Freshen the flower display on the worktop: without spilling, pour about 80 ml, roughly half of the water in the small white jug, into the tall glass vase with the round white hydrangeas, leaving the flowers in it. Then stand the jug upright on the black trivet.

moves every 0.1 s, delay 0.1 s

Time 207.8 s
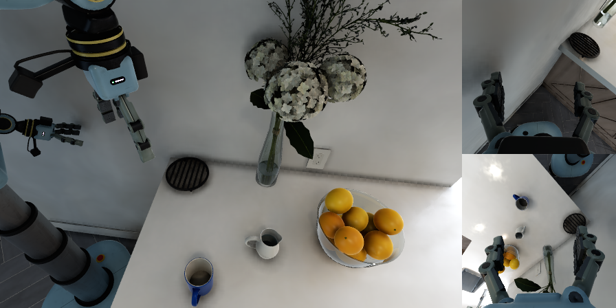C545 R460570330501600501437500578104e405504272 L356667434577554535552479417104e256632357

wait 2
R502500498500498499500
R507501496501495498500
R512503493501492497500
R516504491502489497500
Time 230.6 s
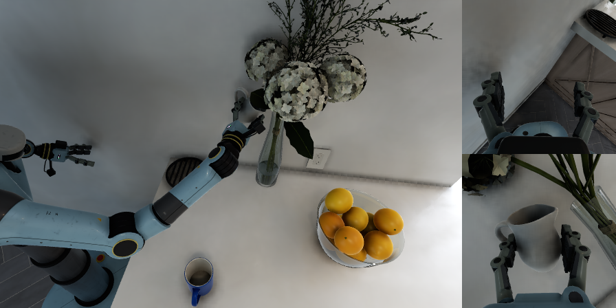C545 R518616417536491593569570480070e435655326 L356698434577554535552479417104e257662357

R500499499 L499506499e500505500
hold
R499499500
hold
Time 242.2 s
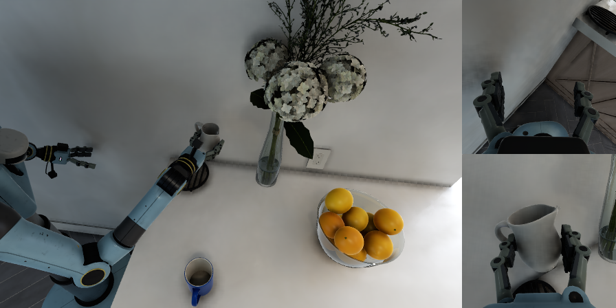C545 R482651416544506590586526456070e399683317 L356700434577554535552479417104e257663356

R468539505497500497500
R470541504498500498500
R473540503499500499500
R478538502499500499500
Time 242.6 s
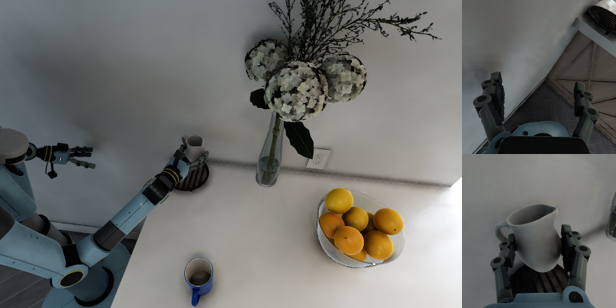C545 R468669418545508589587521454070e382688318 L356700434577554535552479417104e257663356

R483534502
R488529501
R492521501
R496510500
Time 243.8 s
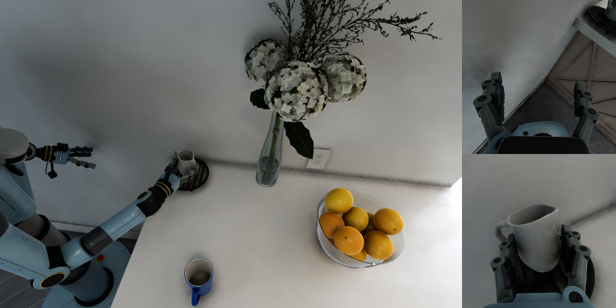C545 R461685418545508589587520454070e373689317 L356700434577554535552479417104e257663356

R500505500
R499505500
R499499500
hold
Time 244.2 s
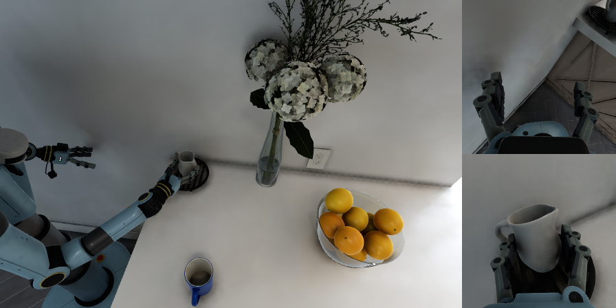C545 R461686418545508589587520454070e373689317 L356700434577554535552479417104e257663356

hold
hold
hold
hold
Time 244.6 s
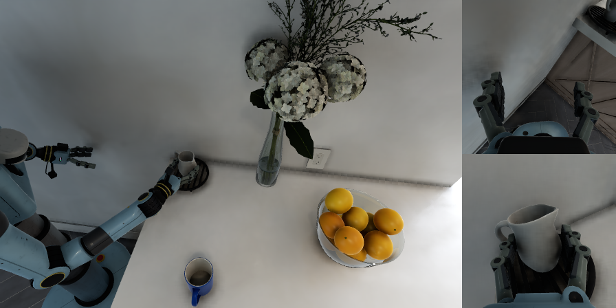C545 R461686418545508589587520454070e373689317 L356700434577554535552479417104e257663356

R500499499500500500510
hold
hold
hold
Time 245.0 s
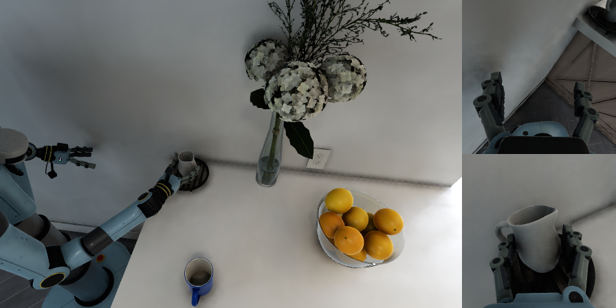C545 R461686418545508589587520454080e373689317 L356700434577554535552479417104e257663356

R498500498
R494499491
R490498481
R486496472
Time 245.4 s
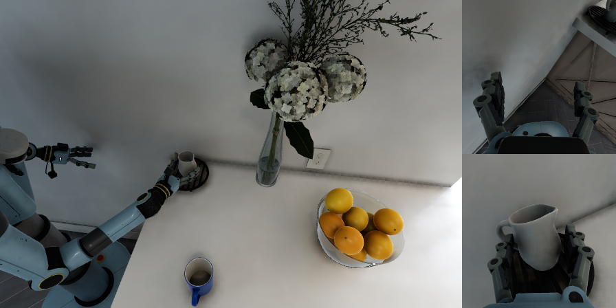C545 R460686416545509589587520454080e371689313 L356700434577554535552479417104e257663357

R483492468500500500510
R483486469
R486481474500500500518
R490478482
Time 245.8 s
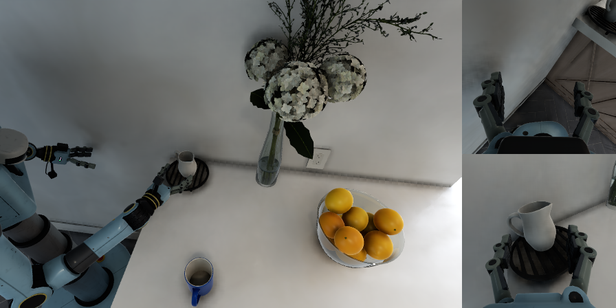C545 R453682402545509589587520454092e367688298 L356700434577554535552479417104e257663357

R494480489
R498488496
R500496499
hold
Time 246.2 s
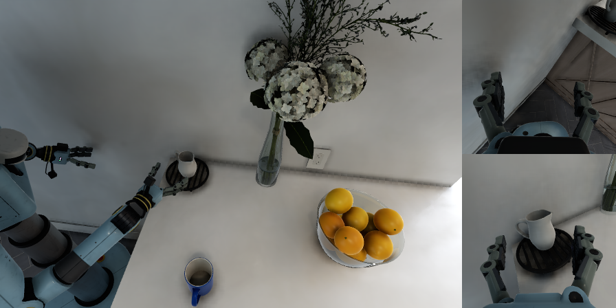C545 R451675398545509589587520454100e368687294 L356700434577554535552479417104e257663356

hold
hold
hold
R501500500
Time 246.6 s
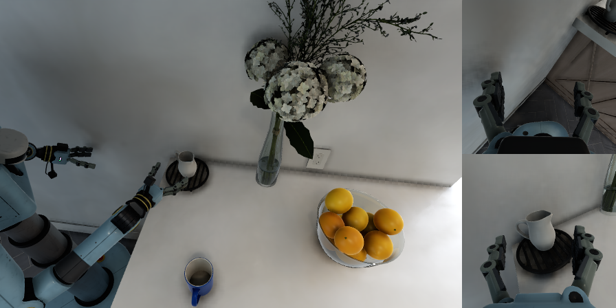C545 R451675398545509589587520454100e368687294 L356700434577554535552479417104e257663356

hold
hold
R500500500
hold
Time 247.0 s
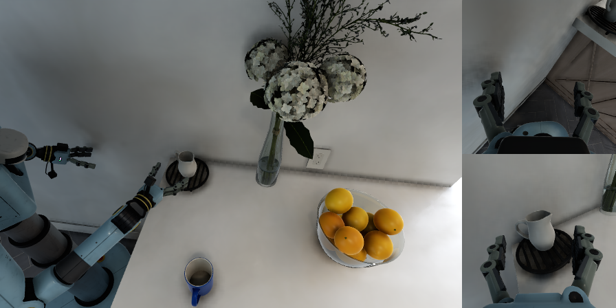C545 R451675398545509589587520454100e368687294 L356700434577554535552479417104e257663356

hold
hold
hold
hold
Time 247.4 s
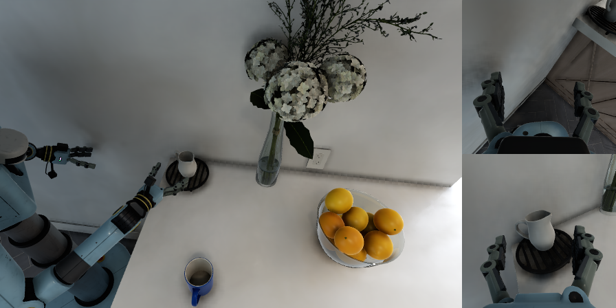C545 R451675398545509589587520454100e368687294 L356700434577554535552479417104e257663356

hold
hold
hold
hold
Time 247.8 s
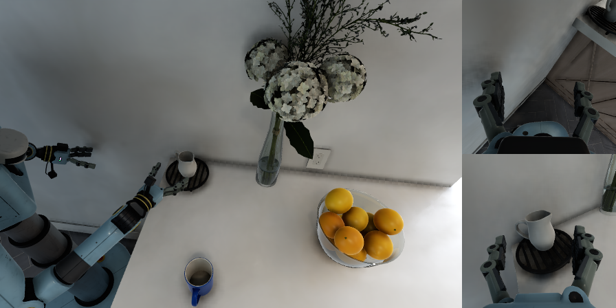C545 R451675398545509589587520454100e368687294 L356700434577554535552479417104e257663356

hold
hold
hold
hold
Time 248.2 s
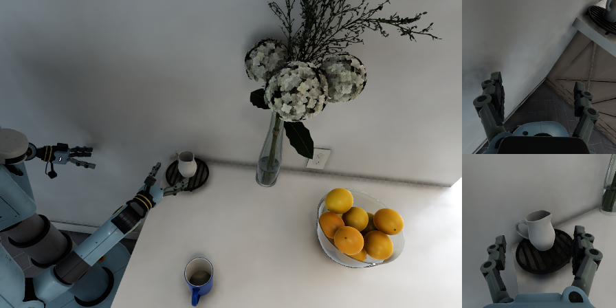C545 R451675398545509589587520454100e368687294 L356700434577554535552479417104e257663356

hold
hold
hold
hold
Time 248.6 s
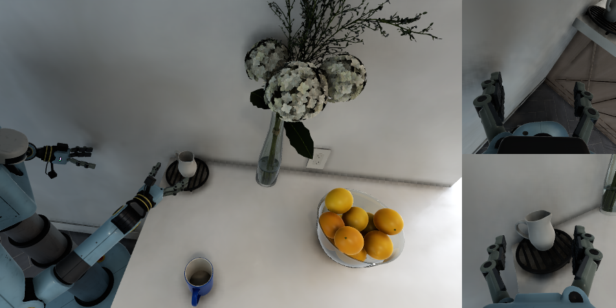C545 R451675398545509589587520454100e368687294 L356700434577554535552479417104e257663356

done
